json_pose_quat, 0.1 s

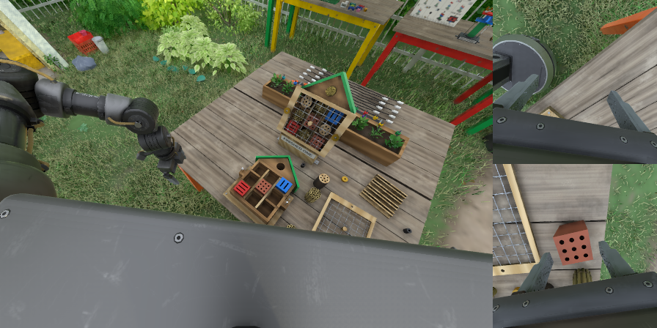R 122 -554 95, 0 0 -100, -37 -93 0, 74. L 390 325 160, 0 -1 -100, 100 7 0, 110. Base. Camera 114 8 777, 48 6 -88, 12 -99 0
{"right": {"position": [0.122, -0.554, 0.095], "rotation": [0.001, 0.982, -0.187, 0.001], "gripper": 0.074}, "left": {"position": [0.390, 0.325, 0.160], "rotation": [0.002, 0.683, 0.730, -0.002], "gripper": 0.110}, "base": [0.000, 0.000, 0.000]}

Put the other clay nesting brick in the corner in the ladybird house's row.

{"right": {"position": [0.123, -0.553, 0.077], "rotation": [0.002, 0.982, -0.187, 0.001]}}
